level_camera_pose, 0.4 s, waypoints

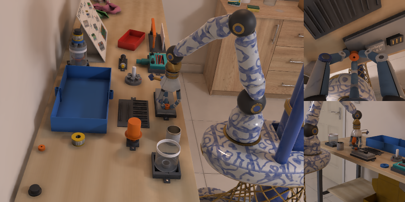R 157 934 1372, -1 100 0, 77 1 63, 27, tips 0 -22 146, 18 10 145, -18 11 146. Base. Camera 994, 5 56 83, 100 -9 0
R539733593499600500577501563027t500500500i500500500m500500500 B500500500

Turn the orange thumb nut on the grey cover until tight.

R539733593499600500491500600030t500498500i502501501m498501501
